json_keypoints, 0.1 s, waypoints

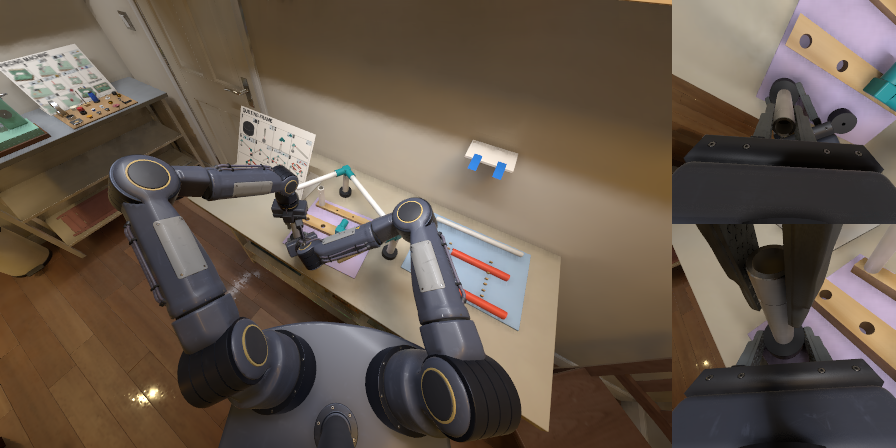R 499 212 28, 64 42 -64, 55 -84 0, 55. L 502 214 103, -1 0 -100, 3 -100 0, 26. Base. Camera 46 9 774, 58 7 -81, 11 -99 0
{"right": {"points": [421.5, 161.7, 105.1, 478.3, 243.5, 28.3, 519.3, 180.5, 28.3]}, "left": {"points": [503.5, 213.8, 223.2, 503.2, 191.1, 103.1, 501.6, 237.2, 103.3]}, "base": [0.0, 0.0, 0.000]}

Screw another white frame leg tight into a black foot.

{"right": {"points": [422.2, 161.7, 105.6, 481.3, 239.0, 28.1, 516.7, 184.1, 27.9]}, "left": {"points": [504.3, 213.6, 223.3, 495.1, 196.0, 103.4, 511.3, 230.6, 103.2]}, "base": [0.0, 0.0, 0.001]}
